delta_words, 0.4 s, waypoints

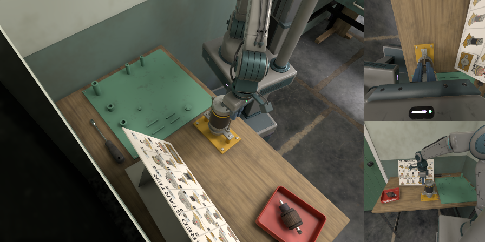R 180 727 466, 0 100 0, -78 0 -63, 9. Camera 910, 1 86 52, 100 -1 0

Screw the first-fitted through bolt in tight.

R left 4 near 2 cw 34 close 9
